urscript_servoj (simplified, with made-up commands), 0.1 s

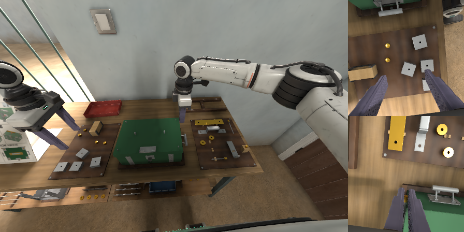R joints 91 18 -95 74 92 -85 148, 538 -87 897, 0 -1 -100, -100 5 0, 9. L joints 89 67 -85 101 91 -95 -59, 448 371 941, 0 0 -100, -100 4 0, 76. Torso joints 352. Base. Head -6 46. Camera 150 -9 1323, 69 -7 -72, -10 -99 0
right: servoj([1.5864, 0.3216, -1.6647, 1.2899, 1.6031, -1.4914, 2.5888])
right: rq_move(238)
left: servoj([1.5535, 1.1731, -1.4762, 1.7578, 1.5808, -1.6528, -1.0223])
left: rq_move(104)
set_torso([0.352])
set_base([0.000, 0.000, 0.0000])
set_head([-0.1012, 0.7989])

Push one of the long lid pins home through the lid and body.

right: servoj([1.5847, 0.3300, -1.6613, 1.2974, 1.6039, -1.4852, 2.5885])
right: rq_move(210)
set_base([0.000, 0.000, 0.0002])
